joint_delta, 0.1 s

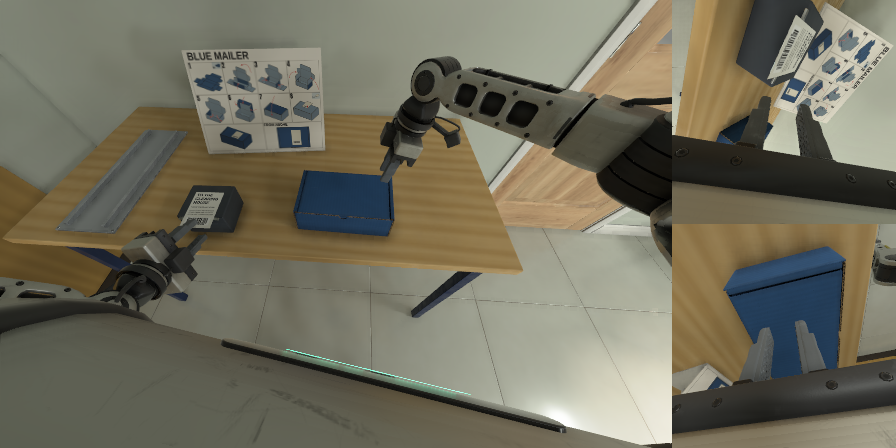R joints 82 14 -90 65 93 -77 -46, 529 -18 156, -2 21 -98, -99 -11 0, 26. L joints 10 93 -85 136 -57 -69 56, 296 365 122, 91 12 -39, 34 30 89, 30. Torso joints 453. Base. Head 12 56. Camera 109 15 533, 55 12 -83, 21 -98 0

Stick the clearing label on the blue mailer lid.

R494522519486516503460500 L463492466444416425454500 B500500500
